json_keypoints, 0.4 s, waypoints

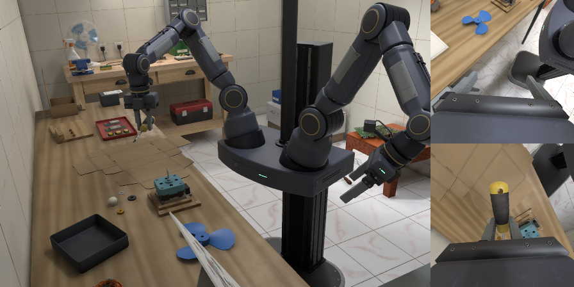R 421 -281 213, 0 0 -100, -66 75 0, 27. L 261 426 178, 22 -61 -76, -94 -34 0, 110. Base. Camera 1027 816 640, -60 -71 -38, -75 66 -5
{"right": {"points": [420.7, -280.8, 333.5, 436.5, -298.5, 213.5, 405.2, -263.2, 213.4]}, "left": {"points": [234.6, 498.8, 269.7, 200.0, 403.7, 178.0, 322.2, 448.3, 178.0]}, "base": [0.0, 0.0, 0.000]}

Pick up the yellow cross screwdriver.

{"right": {"points": [421.9, -279.6, 334.0, 428.6, -287.5, 214.0, 415.0, -272.4, 214.0]}, "left": {"points": [235.0, 498.7, 269.5, 200.5, 403.6, 177.8, 322.6, 448.2, 177.8]}, "base": [38.9, 56.8, -0.196]}
